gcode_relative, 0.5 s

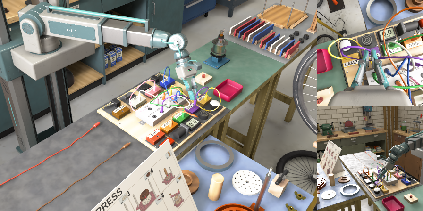R 754 229 88, 57 -14 -81, -25 -97 -1, 5. Camera 1369 -743 960, -49 60 -63, 75 66 5

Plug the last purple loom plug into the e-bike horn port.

G91 G1 X0.3 Y0.1 Z-2.8 A0.5 B-0.3 C-0.5 S0.0
